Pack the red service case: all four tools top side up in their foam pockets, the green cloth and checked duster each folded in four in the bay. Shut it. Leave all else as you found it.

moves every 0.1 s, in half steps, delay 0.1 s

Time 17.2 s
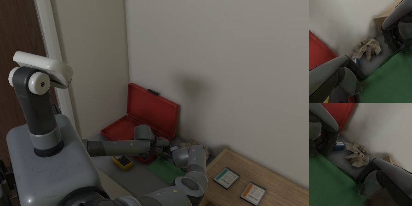C535 R540756478499600501561500579014t517531624i525561625m506563625r486561621e526670377 L511756503505600495428500431016t517469624i525437626m506437625r486439622e408702464

R489426482500492500500i500502500m500501500e543466469 L507450493501532499500i500501499
R485430472500488500500e541464467 L510464490503546500500
R483440468497486500500e534466469 L509480487503554500500
R483446465497484500500 L509490487501556501500
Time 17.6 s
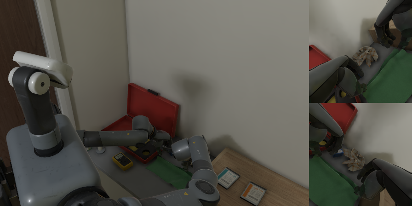C535 R537741475500600501557499582020t517528624i525566624m506565625r486565621e535664368 L512745502504600496414502448020t517471623i525435624m506435625r486435621e404695472

R482450464499484501500 L509492487501556501500
R481452458499488501500 L512492484503556500500
R481456450499490501500 L513496477503558500500
R481464438500492500500 L516502468503558500500
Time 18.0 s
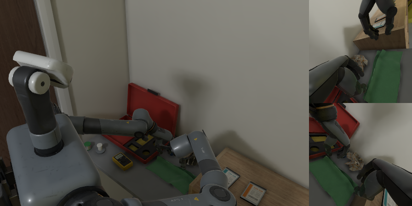C535 R533729467500600500548500588020t517528624i525566625m506565625r486565621e543658359 L513743499502600497401502488020t517472623i525435624m506435625r486435621e404685482

R480472427 L520506461503556500500
R480476419 L521508457501556501500
R480478416 L522508455501556501500
R480480419 L522510455503554500500
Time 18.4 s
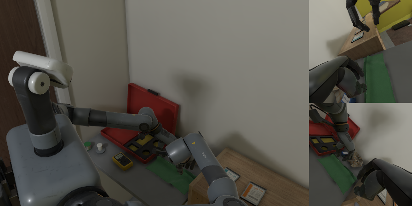C535 R528721451501600501545499589020t517528624i525566625m506565625r486565621e548653345 L516743491501600499405502531020t517472623i525435624m506435625r486435621e410679487

R483482427 L520510458503548500500
R488486442 L514508467501538501500
R490492461 L508506480501526501500
R492498482497500500500 L504504493500514500500
